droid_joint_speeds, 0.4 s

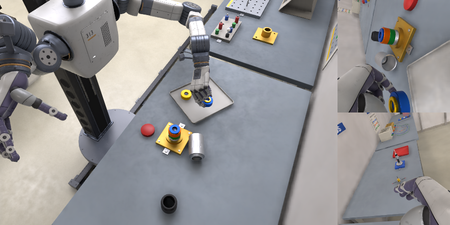R joints 34 117 6 128 -106 97 -33, 397 -484 411, 81 -12 -57, -20 -98 -7, 96, tips 15 -12 123, 21 106 124, 4 106 125, -13 107 122, -28 104 102. L joints 67 37 -66 104 68 -54 -42, 593 41 72, 57 -2 -82, 4 100 0, 28, tips 15 -15 124, 15 -73 125, 6 -43 66, -9 -40 59, -21 -39 53. Torso joints 636. Base. Camera 758 -588 842, -28 52 -80, 88 47 0

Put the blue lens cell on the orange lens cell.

[0.01, -0.01, -0.01, 0.01, -0.01, 0.00, 0.00, 0.00, 0.000, 0.000, 0.000, 0.000, 0.000, 0.000, 0.000, 0.000, 0.000, 0.000, 0.000, 0.000, 0.000, 0.000, 0.000, 0.19, -0.41, -0.07, -0.16, 0.25, -0.10, -0.23, 0.86, 0.000, 0.000, 0.000, 0.000, 0.000, 0.000, 0.000, -0.003, -0.006, -0.002, -0.004, -0.005, -0.001, -0.003, -0.003, 0.003, 0.000, 0.000, 0.000]
